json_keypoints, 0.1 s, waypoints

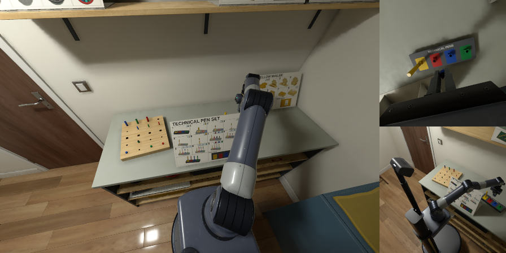R 628 -326 994, 0 0 -100, -8 -100 0, 12. Base. Head -9 49. Camera 18 139 1598, 64 -11 -76, -16 -99 0
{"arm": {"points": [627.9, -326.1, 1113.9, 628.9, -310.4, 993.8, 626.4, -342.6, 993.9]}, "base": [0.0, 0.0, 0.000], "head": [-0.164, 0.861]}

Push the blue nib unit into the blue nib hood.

{"arm": {"points": [630.9, -358.4, 1068.5, 631.6, -348.6, 948.5, 629.4, -368.8, 948.5]}, "base": [0.1, -0.5, 0.000], "head": [-0.154, 0.858]}
